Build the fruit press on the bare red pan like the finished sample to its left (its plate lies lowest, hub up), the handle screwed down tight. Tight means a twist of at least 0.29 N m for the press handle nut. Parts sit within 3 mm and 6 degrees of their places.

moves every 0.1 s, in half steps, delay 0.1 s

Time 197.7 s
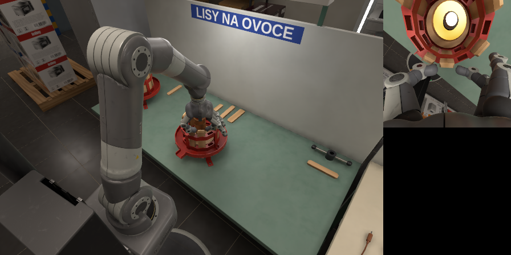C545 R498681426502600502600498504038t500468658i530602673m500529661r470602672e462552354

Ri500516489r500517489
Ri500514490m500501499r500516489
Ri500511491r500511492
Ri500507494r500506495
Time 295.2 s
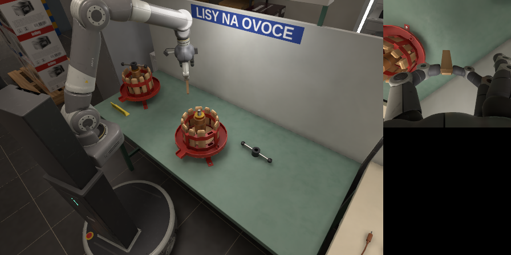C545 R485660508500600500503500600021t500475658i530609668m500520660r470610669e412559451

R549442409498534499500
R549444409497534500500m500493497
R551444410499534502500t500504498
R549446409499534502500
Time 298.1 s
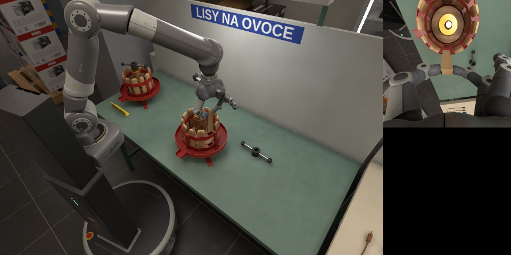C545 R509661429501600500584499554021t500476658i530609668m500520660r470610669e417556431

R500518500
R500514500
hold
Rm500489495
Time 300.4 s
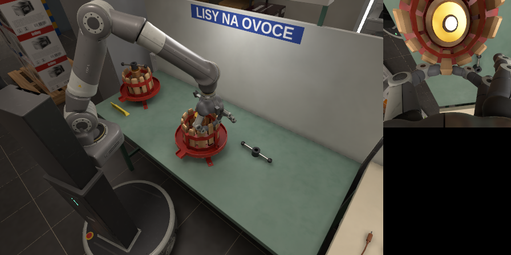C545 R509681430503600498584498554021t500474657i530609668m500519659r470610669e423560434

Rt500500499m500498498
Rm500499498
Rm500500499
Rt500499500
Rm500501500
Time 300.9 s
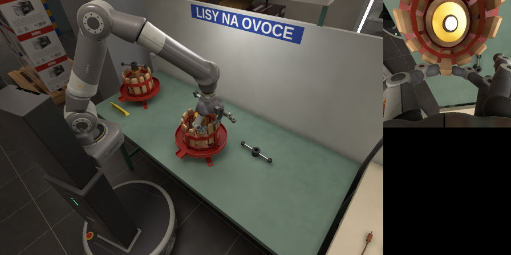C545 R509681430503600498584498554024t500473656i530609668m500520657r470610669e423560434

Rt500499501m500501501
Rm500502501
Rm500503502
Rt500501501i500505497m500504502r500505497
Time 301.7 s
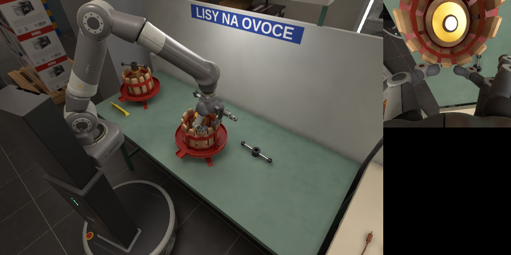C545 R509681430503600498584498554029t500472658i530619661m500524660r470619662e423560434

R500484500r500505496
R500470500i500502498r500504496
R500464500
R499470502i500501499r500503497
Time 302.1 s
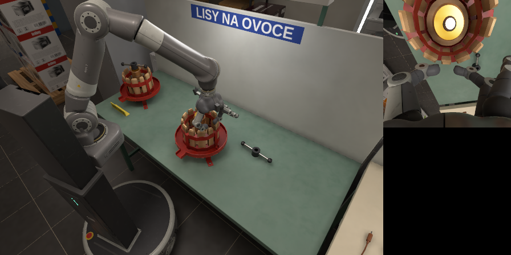C545 R509677430503600498584498554029t500472658i530624658m500524660r470622659e422559434

R500486500
R500496500
hold
Rr500504496
hold
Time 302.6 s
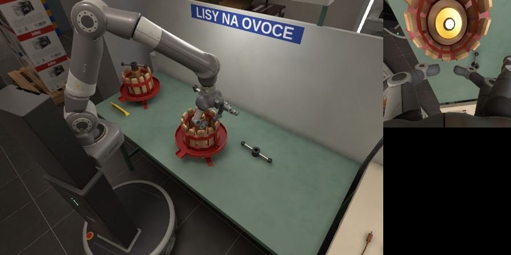C545 R509674430503600498584498554029t500472658i530624657m500524660r470622659e420558433

Rt500498503i500499501m500503503r500502498
Rt500488511i500491507m500517513r500496503
Rt500461521i500479515m500540520r500483512
Rt500445516i500474517m500551515r500474515
Rt500451507i500475514m500543506
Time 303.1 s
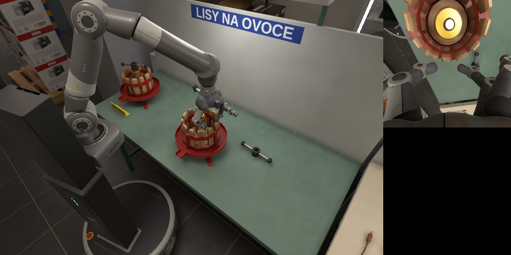C545 R509674430503600498584498554059t500460670i530616664m500542674r470613666e420558433

Rt500470498r500490504
Rt500485497m500512498r500494502
Rt500493498m500508498
Rt500496499
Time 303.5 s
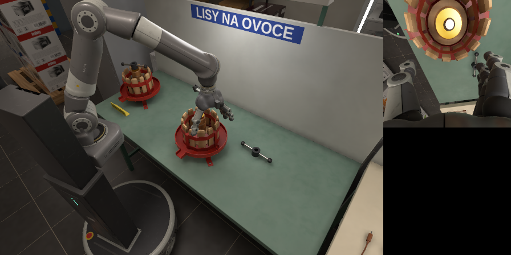C545 R509674430503600498584498554148t500413677i530592677m500584680r470594677e420558433

R507498498t500507499i500491500m500493499r500490500
R521494493500498500500t500511500i500487500m500489500r500488500
R530490491t500511500i500488500m500489500r500489500
R533490490499498502500t500509499i500489499m500490499r500489499
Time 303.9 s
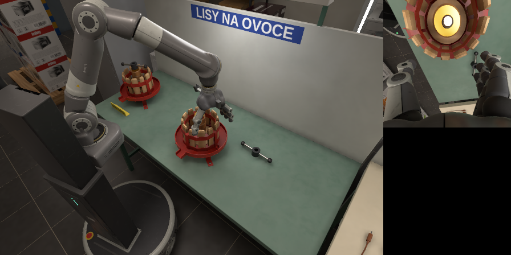C545 R511673429503600498584498554143t500415677i530582678m500581679r470582678e421559433

R535500492500496500500t500507500i500488500m500489500r500489500
R538520497502496501500t500507500i500488500m500489500r500489500
R541534499502496501500t500506499i500488500m500488500r500488500
R543538501500496500500t500507499i500488500m500489500r500488500
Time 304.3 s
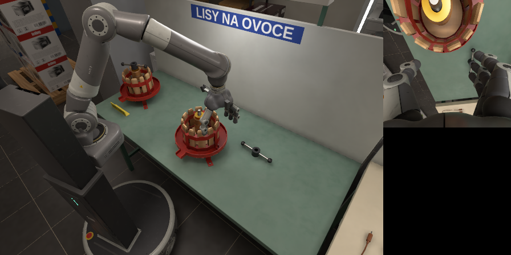C545 R519674428502600499583499556121t500425677i530568678m500569678r470569678e428563434

R542536502500496500500t500508499i500488500m500489500r500488500
R543536501501496498500t500509500i500488500m500488500r500488500
R543538501501496498500t500510500i500488500m500488500r500488500
R543538501500496500500t500510500i500488500m500488500r500488500
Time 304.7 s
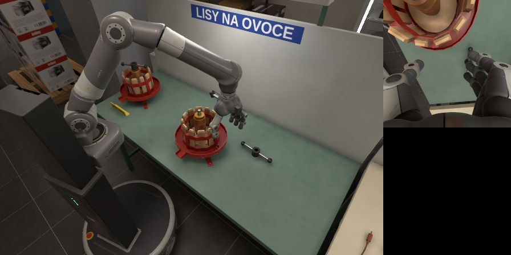C545 R527681428501600499581500558102t500432676i530555678m500557678r470556678e439570435

R542538502500496500500t500511500i500489500m500488500r500488500
R542540502501496498500t500511500i500495500m500495500r500495500
R543538501501496498500t500511500i500495500m500495500r500495500
R541538499501496498500t500511500m500497500
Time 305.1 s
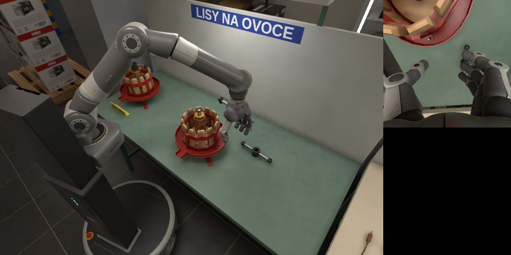C545 R538691428500600499579500561074t500444676i530541678m500542678r470541678e448579435

R542538502501496498500t500512500
R542538502500496500500t500505499i500497499m500496499r500496499
R543538501500496500500t500502500i500499500m500499500r500499500
R543540501501496498500t500503500i500499500m500498500r500498500
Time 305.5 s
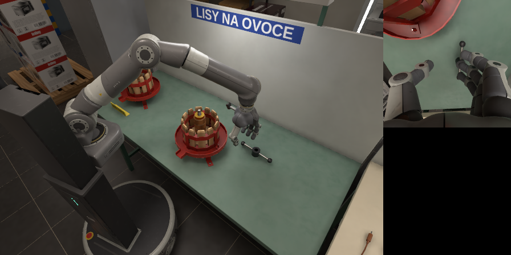C545 R546698428500600500577500563061t500455676i530539678m500539678r470539678e457590435

R540538501501496498500t500509499i500496500m500496500r500496500
R538534500t500502500i500499500m500499500r500499500
R537534501500496500500t500501500i500502500m500502500r500502500
R537534501
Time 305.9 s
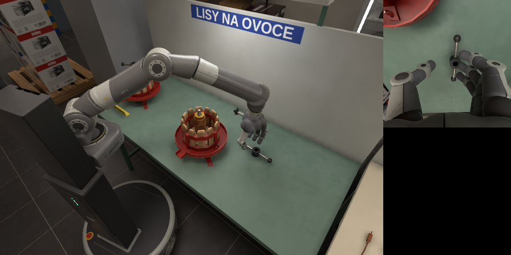C545 R555707428500600500575500566053t500460675i530536678m500536678r470536678e465603433

R532530502500496497500m500502500
R523520500
R516512500
R513512500
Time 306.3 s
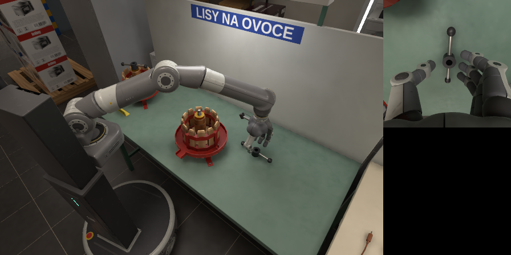C545 R563714429500600500574500568055t500460676i530539678m500538678r470538678e470614432

R509510502500498500500
hold
hold
hold
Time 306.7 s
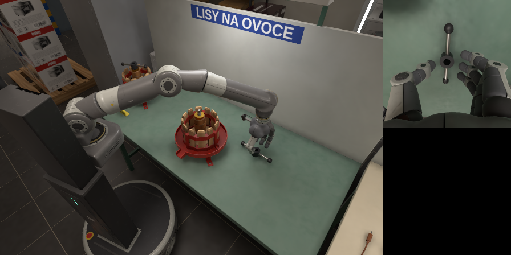C545 R565716429500600500573500568055t500460676i530539678m500538678r470538678e471618431

hold
R503512500
R503526500
R500536500502502501500
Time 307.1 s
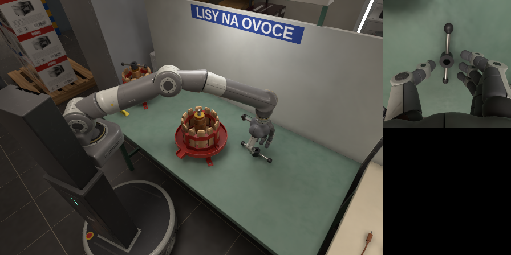C545 R565717429500600500573500568055t500460676i530539678m500538678r470538678e471618431

R500534500
R501526498
R498518499
R498510499
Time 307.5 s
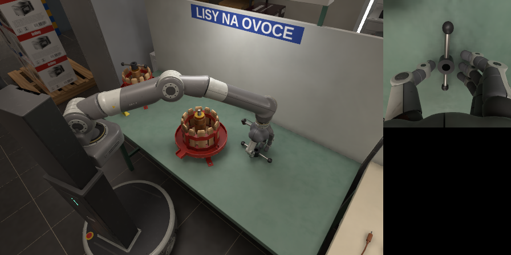C545 R566724429499600500573500568055t500460676i530539678m500538678r470538678e472623430

hold
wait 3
Rt500505500i500495500m500495500r500495500
hold
Rm500495500
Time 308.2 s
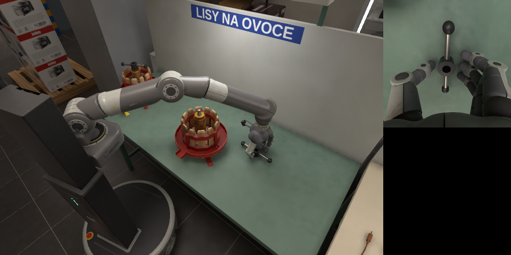C545 R566725429500600500573500568054t500460676i530538678m500538678r470538678e472624430

Rt500505500i500496500m500495500r500495500
Rt500505500i500496500m500495500r500495500
Rt500505500i500496500m500495500
Rt500505500i500496500m500495500r500495500
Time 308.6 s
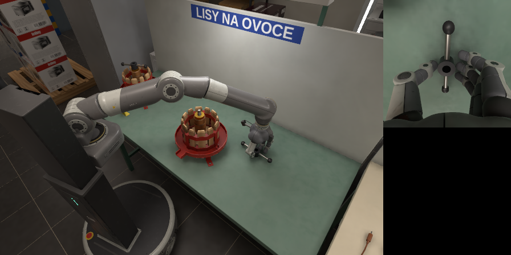C545 R566725429500600500573500568041t500466676i530532678m500531678r470531678e472624430

Rt500499500i500496500m500495500r500495500
Ri500496500m500499500
Ri500496500m500501500r500496500
Ri500496501m500501500r500496501
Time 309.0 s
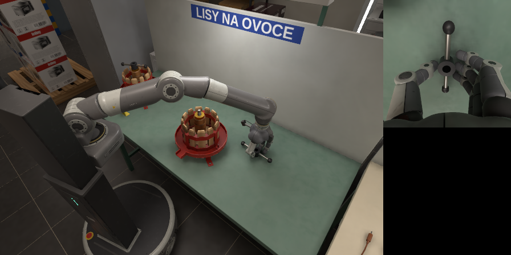C545 R566725429500600500573500568038t500467676i530528678m500528678r470526678e472624430

Ri500496500r500496500
Ri500495500r500495500
Ri500495500r500494500
Ri500495500
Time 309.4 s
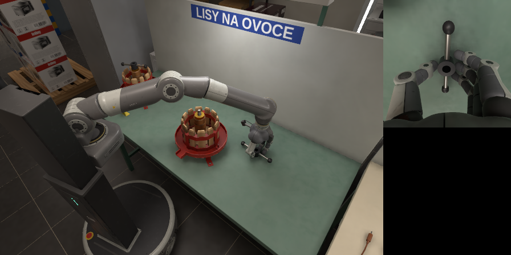C545 R566725429500600500573500568039t500466676i530523678m500529678r470522678e472624430

Ri500495500r500495500
Ri500495500r500494500
Ri500495500r500494500
Ri500495500r500494500
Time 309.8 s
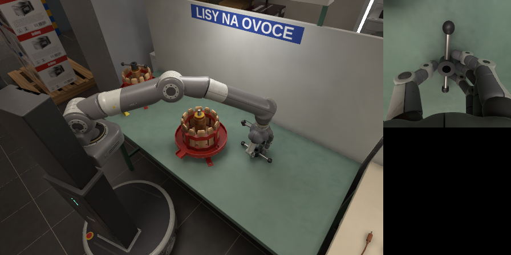C545 R566725429500600500573500568039t500466676i530518678m500529678r470516678e472624430

Ri500495500r500499500
Ri500495500r500500499
Rt500504499i500498499m500497499r500496498
Rt500513497i500495497m500493498r500492497
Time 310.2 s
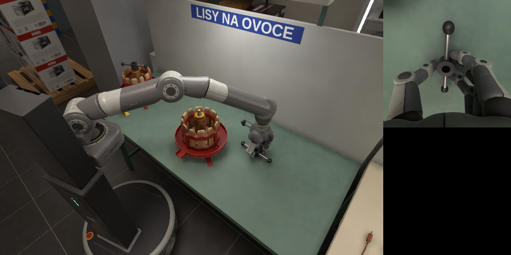C545 R566725429500600500573500568040t500466676i530513679m500529678r470513679e472624430

Rt500521494i500492496m500489497r500488496
R500494500t500522492i500490495m500489497r500487495
R500486500t500522492i500489495m500489497r500487495
R496470502
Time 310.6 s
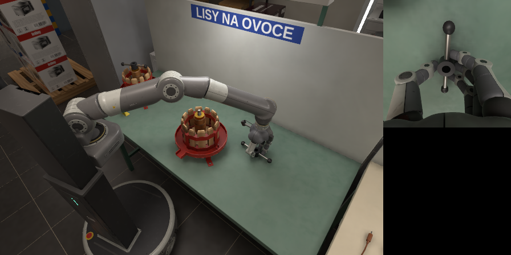C545 R566725429500600500573500568035t500468676i530512678m500526678r470511678e472624430

R490452503t500521493
R477430507498502499500i500488496
R460414512498504499500
R446404516500504500500
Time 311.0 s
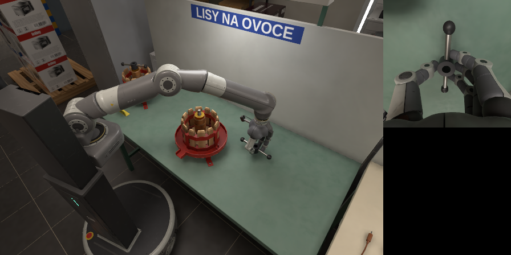C545 R563716429500600500574500567034t500469675i530512678m500526678r470511678e470614432

R439402516500506500500
R441402517500506503500
R440402519500506503500
R440402519499506502500
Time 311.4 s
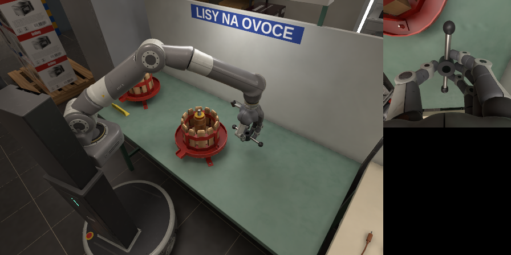C545 R551695433501600500577499564034t500469675i530512678m500526678r470511678e458591435

R438402517499506502500
R438402517500506503500
R441402517500506503500
R438408517499506502500
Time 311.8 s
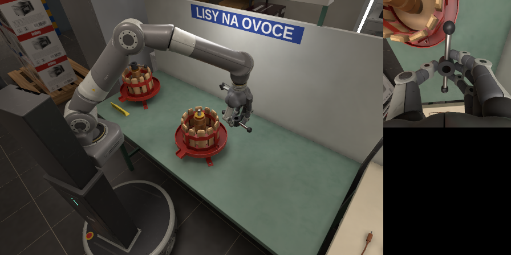C545 R537675437501600500579499561034t500469675i530512678m500526678r470511678e443574437

R431422520499506502500
R421442522500504503500
R413464526500506503500
R405486527499506502500
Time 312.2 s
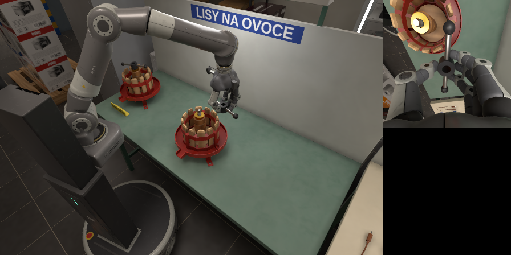C545 R522658441501600500582499557034t500469675i530512678m500526678r470511678e426562436

R395502529499506502500
R411512526
R444518517500502503500
R474518507500502503500
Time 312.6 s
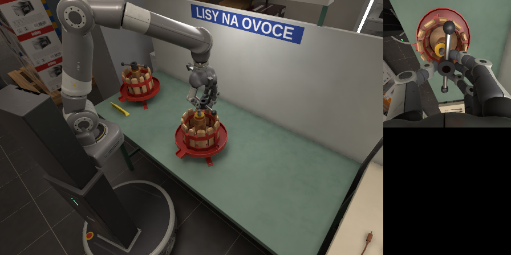C545 R501658447501600500584499554034t500469675i530512678m500526678r470511678e409553433

hold
hold
hold
R500498500
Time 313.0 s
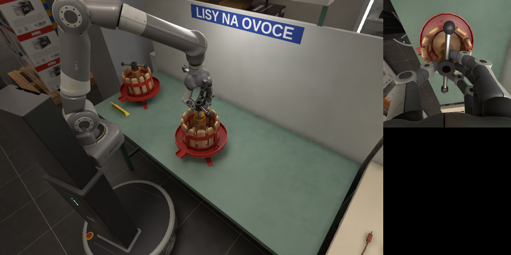C545 R498660448500600500585500553034t500469675i530512678m500526678r470511678e408553433

R500500500
R500504500
R501508498
R501512498501500498500
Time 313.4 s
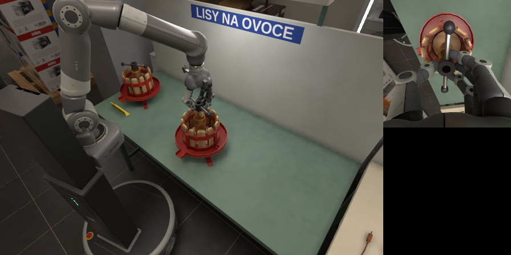C545 R498661448500600500585500553034t500469675i530512678m500526678r470511678e408553433

R500512500
R500512500
R500512500i500487494
R500508500
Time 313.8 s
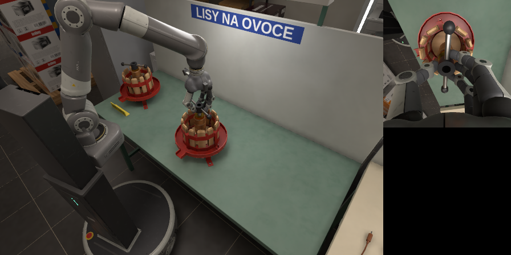C545 R498664448501600501585499553034t500469675i530512678m500526678r470511678e409553434

R500504500500514500500
R500502500500540500500
R501500498500562500500
R501500498500578500500
